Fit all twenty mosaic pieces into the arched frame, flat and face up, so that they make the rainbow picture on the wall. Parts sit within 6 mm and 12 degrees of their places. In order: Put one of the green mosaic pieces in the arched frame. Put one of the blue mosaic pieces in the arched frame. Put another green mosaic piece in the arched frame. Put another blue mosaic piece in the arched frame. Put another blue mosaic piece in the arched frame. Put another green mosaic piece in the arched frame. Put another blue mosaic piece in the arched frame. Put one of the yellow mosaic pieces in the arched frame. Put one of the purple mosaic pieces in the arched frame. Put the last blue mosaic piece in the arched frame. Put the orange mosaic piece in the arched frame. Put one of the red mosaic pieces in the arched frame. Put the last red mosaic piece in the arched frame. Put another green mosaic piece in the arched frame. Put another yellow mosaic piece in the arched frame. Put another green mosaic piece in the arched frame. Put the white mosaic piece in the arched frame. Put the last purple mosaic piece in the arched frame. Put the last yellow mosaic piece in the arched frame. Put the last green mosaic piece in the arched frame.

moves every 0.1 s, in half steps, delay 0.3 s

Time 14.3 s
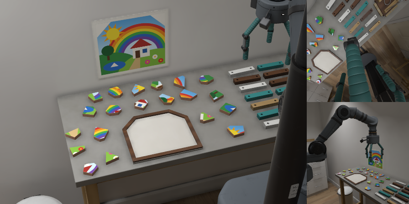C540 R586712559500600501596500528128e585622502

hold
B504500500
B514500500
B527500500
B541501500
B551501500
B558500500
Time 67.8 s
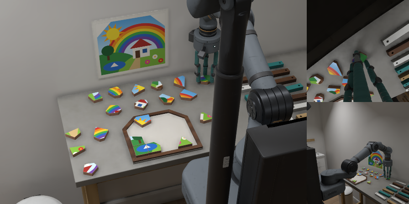C540 R547782626500600500590500543044e561689571

R490456482500512500500
R476468463500528500500
R459482438499542498500
R444492414499558498500e482458446
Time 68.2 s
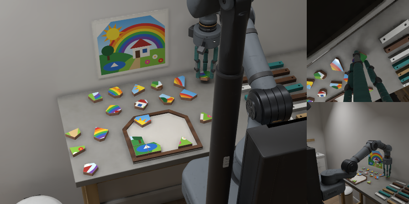C540 R546775625499600501591500541044e561686570

R433498396500570500500
R430500389498578501500
R428500387498580501500
R427500389497578500500
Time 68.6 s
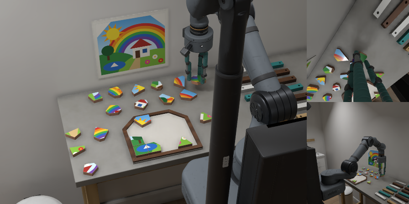C540 R537772613500600501599500513044e559677561

R427498389497578500500
R427498389498580501500
R427500389498580501500
R428502390498578501500
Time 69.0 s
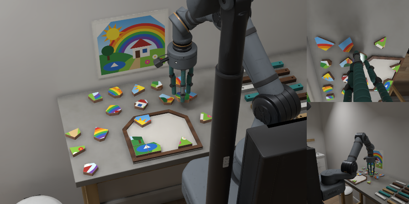C540 R520772586500600501587500450044e552668547

R429506392498578501500
R435510401498572501500
R445514415498560501500
R462514441497542500500
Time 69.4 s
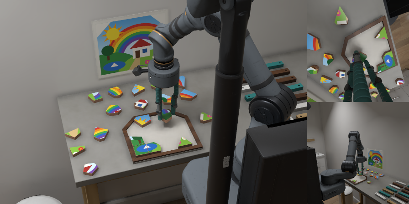C540 R503772562500600501545501411044e544664535

R477510464497528500500
R487504485498514501500
hold
hold
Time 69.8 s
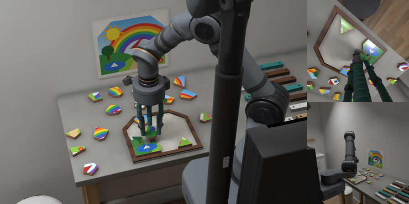C540 R493775546500600500507500400044e536664527

hold
hold
hold
R503500500
hold
